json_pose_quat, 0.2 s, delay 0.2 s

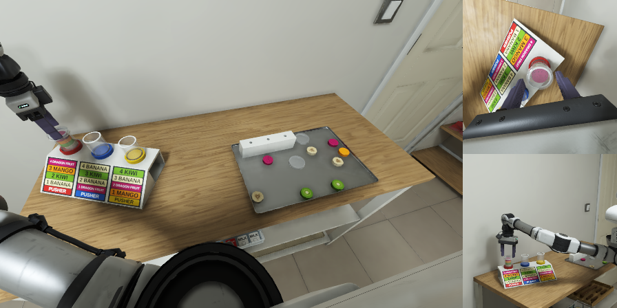R 766 368 159, 1 0 -100, 91 41 1, 62. Base. Head -15 49. Camera 245 -20 506, 63 -17 -75, -26 -97 0
{"arm": {"position": [0.766, 0.368, 0.159], "rotation": [0.002, 0.543, 0.840, 0.004], "gripper": 0.062}, "base": [0.000, 0.000, 0.000], "head": [-0.265, 0.853]}

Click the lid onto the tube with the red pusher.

{"arm": {"position": [0.766, 0.367, 0.166], "rotation": [0.003, 0.543, 0.840, 0.003]}}
